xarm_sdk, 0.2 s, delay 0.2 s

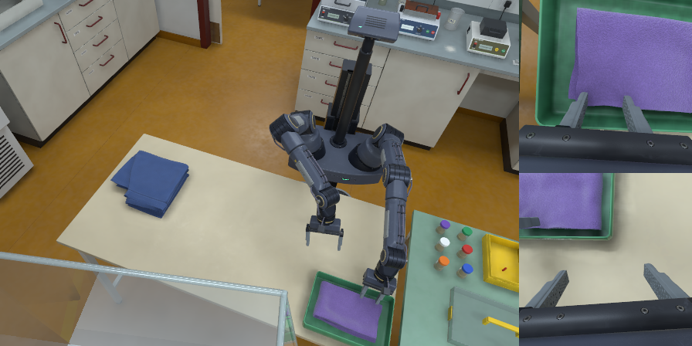R 622 -24 145, 32 14 -94, -2 -99 -15, 110. L 753 186 53, 30 -9 -95, -14 -99 5, 50. Base. Camera 1356 -182 1410, -63 -10 -77, -21 98 5
right.set_servo_cartesian([622.1, -23.5, 144.7, -170.7, -18.4, -3.9])
right.set_gripper_position(849)
left.set_servo_cartesian([753.2, 186.0, 52.7, 177.1, -18.3, -7.4])
left.set_gripper_position(388)
base.move(0.0, 0.0, 0.0)

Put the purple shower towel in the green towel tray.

right.set_servo_cartesian([589.6, -33.7, 150.5, -171.9, -16.4, -1.3])
left.set_servo_cartesian([756.8, 189.0, 34.4, 177.0, -18.3, -7.4])
